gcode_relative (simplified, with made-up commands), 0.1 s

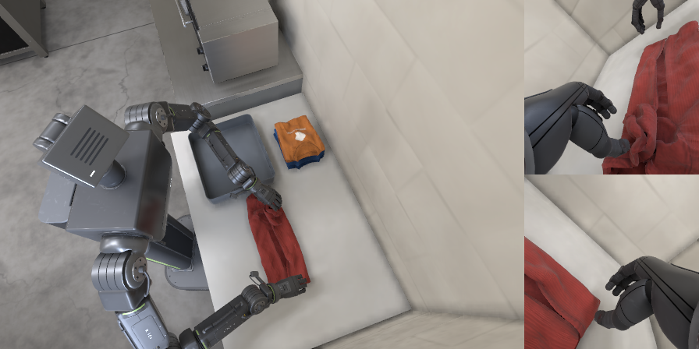R 507 -219 71, 33 11 -94, 89 29 35, 32, tips 13 17 105, 18 61 105, 3 61 105, -11 62 102, -23 64 92. L 423 69 84, 21 -10 -97, -81 54 -23, 40, tips 13 -13 104, 18 -65 105, 4 -66 105, -11 -66 102, -23 -68 92. Base. Camera 443 -279 1208, -4 40 -92, 100 -1 -5

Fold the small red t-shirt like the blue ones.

T1 G91 G1 X0.0 Y0.0 Z0.0 A0.0 B0.0 C0.0 S32.2
T2 G91 G1 X3.6 Y-1.5 Z-1.0 A0.8 B0.9 C-2.9 S40.2
